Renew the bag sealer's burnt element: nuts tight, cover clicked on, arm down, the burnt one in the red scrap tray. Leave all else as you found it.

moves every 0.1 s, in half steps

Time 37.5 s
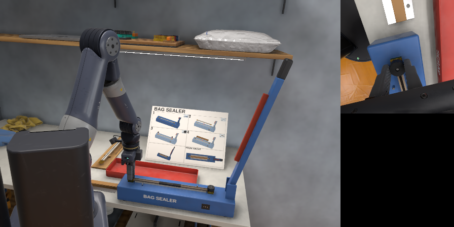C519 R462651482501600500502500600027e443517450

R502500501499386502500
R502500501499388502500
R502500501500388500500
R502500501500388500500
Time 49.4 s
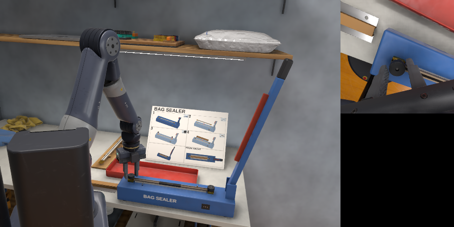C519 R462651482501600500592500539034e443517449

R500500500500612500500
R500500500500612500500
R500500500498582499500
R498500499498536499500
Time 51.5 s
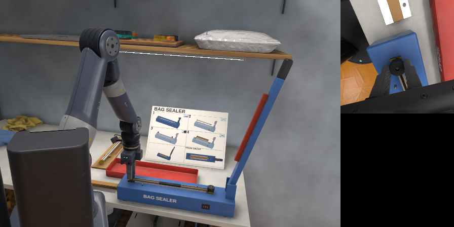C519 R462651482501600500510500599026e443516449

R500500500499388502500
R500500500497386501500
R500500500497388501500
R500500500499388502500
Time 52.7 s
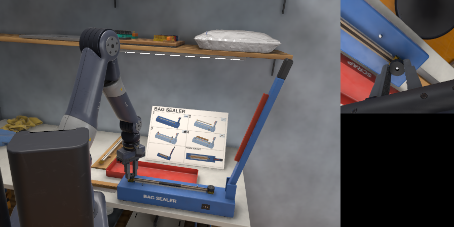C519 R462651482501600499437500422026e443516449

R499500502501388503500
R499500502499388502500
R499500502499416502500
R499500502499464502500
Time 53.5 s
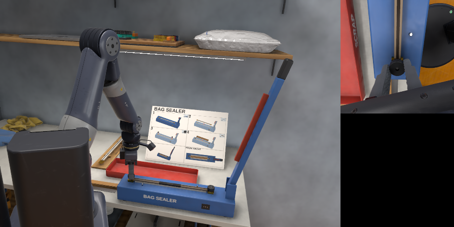C519 R462651482501600500513500401027e443516449

hold
hold
R499500497500502500500
R499500497500530500500
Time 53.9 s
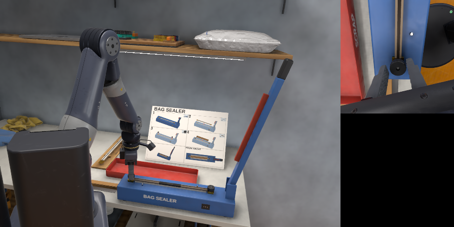C519 R462651482500600499512499401035e443517449

R500498500500576500500
R500498500500604500500
R500500500501610498500
R501500498501612498500
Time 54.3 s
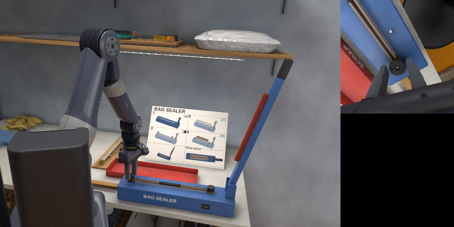C519 R462651482501600500446500416035e443516449

R501500498500612500500
R500500500500612500500
R500500500500612500500
R500500500500612500500
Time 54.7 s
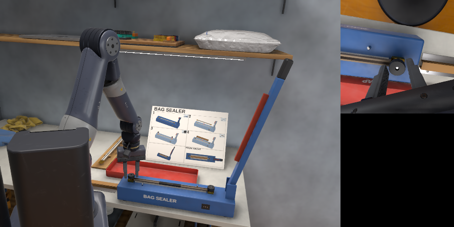C519 R462651482500600500401500486035e443516449

R500500500500612500500
R500498500498612499500
R498498499499612497500
R498500499501612498500
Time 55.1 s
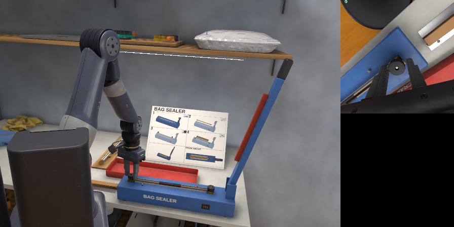C519 R462651482501600499424501565035e443516449

R500500500501612498500
R501500498500612500500
R500500500500612500500
R500500500501614498500
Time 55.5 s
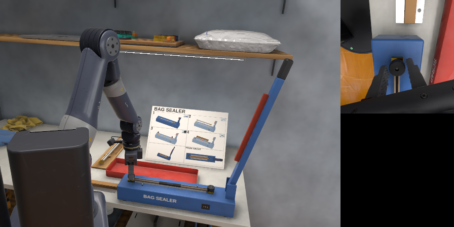C519 R462651482500600499499501600035e443517450

R500498500501614498500
R501498498501612498500
R501500498500612500500
R498500499500612500500
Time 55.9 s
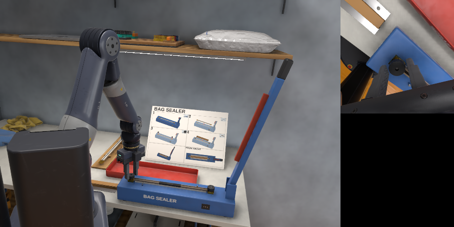C519 R462651482500600499575500566035e443517449

R500500500501612498500
R500500500501612498500
R500500500500610500500
R500498500500582500500
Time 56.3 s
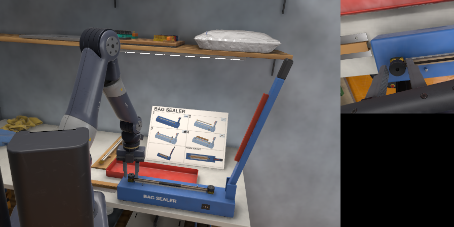C519 R462651482500600500599500487035e443517449

R500498500500538500500
hold
hold
R500500500500498500465
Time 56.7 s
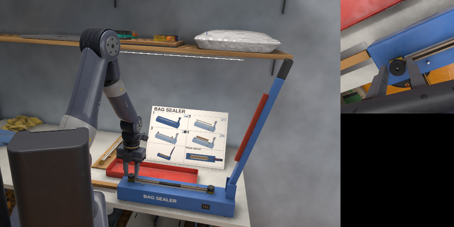C519 R462651482500600500595500470035e443516449

hold
hold
hold
R498500499500490500500
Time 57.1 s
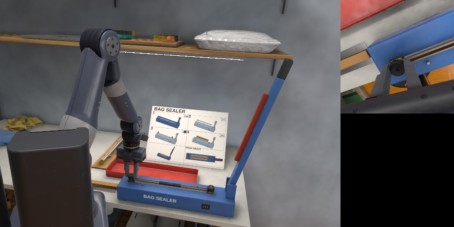C519 R462651482500600500596500471026e443517449

R498500499500448500500
R498500499500408500500
R499500497500392500500
R501500498500388500500
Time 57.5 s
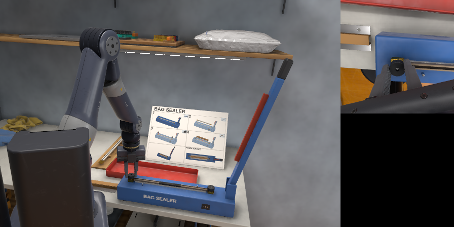C519 R462651482501600500596500528026e443516449

R501500498499388502500
R501500498499388502500
R501500498499386502500
R501500498499386502500
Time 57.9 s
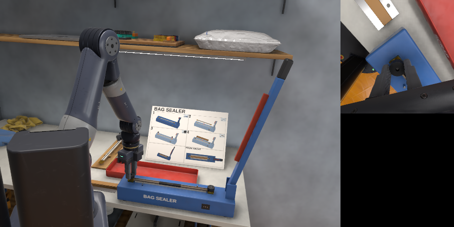C519 R462651482501600500542500591026e442516449

R500500500499388502500
R502500501499388502500
R502500501499388502500
R502500501499388502500
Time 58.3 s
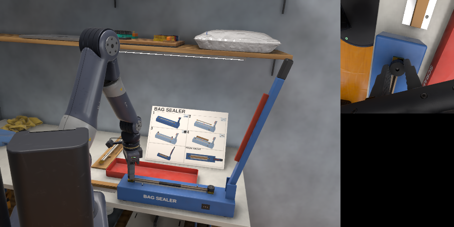C519 R462650482500600500458500591026e443516449

R502500501500388500500
R502500501500386500500
R501500503500388500500
R501500503500388500500
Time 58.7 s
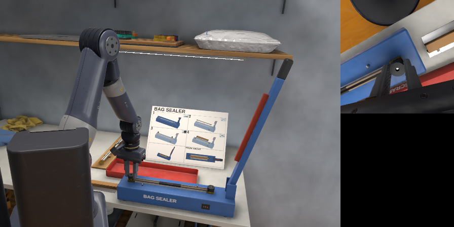C519 R462650482501600499404501528026e443516449

R501500503499388502500
R499500502499388502500
R499500502499388502500
R499498502499390502500
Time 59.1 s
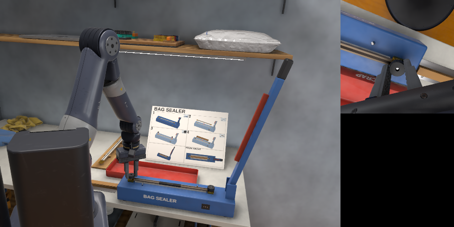C519 R462650482501600499416501446026e442516449

R499498502499386502500
R499498502499388502500
R497496501499388502500
R497496501498400504500
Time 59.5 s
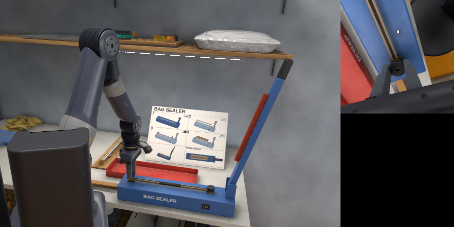C519 R462650482501600500485500401026e442516449

R497498501499438502500
hold
hold
R498498499
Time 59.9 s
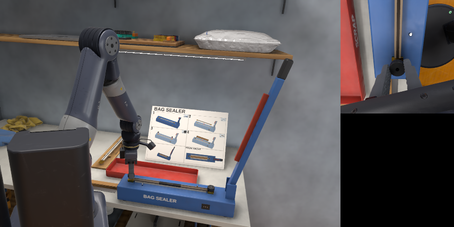C519 R462650482501600499512499401026e442516449

R498490499
R500478500
R507468504500506500500
R521464508500516500500
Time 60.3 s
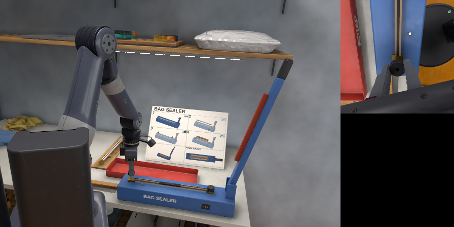C519 R463646483501600499510499401026e441514445

R547472514500528500500
R572482522500538500500
R589494528500554500500
R598504532500568500500
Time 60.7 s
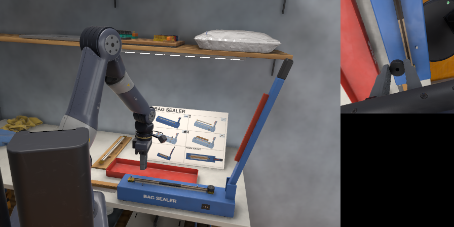C519 R477641487500600499481499402026e446516446

R598510532501580498500
R596514531499590497500
R590516531499594497500
R583518527501596498500
